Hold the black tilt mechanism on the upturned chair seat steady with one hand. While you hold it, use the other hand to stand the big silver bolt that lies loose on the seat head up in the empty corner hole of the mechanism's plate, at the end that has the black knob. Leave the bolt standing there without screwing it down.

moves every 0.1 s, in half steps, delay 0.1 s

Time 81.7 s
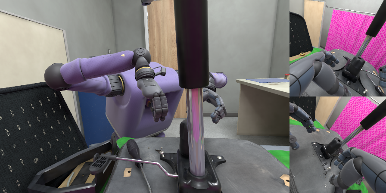C512 R508540361500600500524500403028t517519606i526562606m507562606e426507383 L545543364433557452442500581075t517505606i526414606m507414606e604529465

hold
hold
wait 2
L500498500
hold
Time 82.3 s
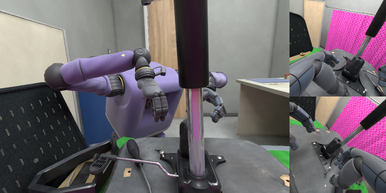C512 R508540361500600500524500403028t517519606i526562606m507562606e426507383 L545542364433557452442500581075t517505606i526414606m507414606e604528465

hold
hold
hold
hold
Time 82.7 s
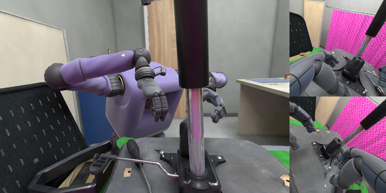C512 R508540361500600500524500403028t517519606i526562606m507562606e426507383 L545543364433557452442500581075t517505606i526414606m507414606e604528465

hold
hold
hold
hold
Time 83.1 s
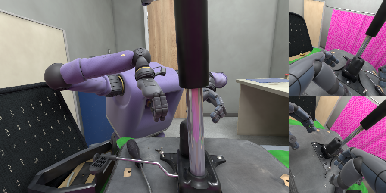C512 R508540361500600500524500403028t517519606i526562606m507562606e426507383 L545543364433557452442500581075t517505606i526414606m507414606e604528465

done
